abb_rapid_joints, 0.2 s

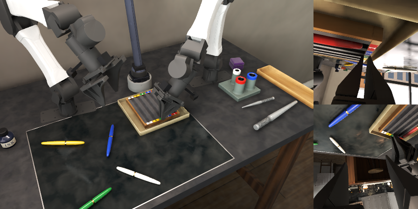R joints 33 -36 125 55 81 -11, 231 -167 159, 40 45 -80, -74 68 1, 75. L joints 50 -2 137 8 68 -24, 242 9 27, 7 -67 -74, 99 13 -2, 9. Camera 876 -250 645, -72 27 -64, 35 94 -1
T_ROB_R: MoveAbsJ [33.2,-36.3,125.4,54.8,81.1,-11.1], vmax, fine, tool0;
T_ROB_R: g_MoveTo 75.0;
T_ROB_L: MoveAbsJ [50.2,-2.4,136.5,8.4,68.1,-24.5], vmax, fine, tool0;
T_ROB_L: g_MoveTo 9.1;

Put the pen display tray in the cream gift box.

T_ROB_R: g_MoveTo 74.5;
T_ROB_L: MoveAbsJ [50.2,-2.3,136.2,8.5,68.0,-24.5], vmax, fine, tool0;
T_ROB_L: g_MoveTo 24.1;
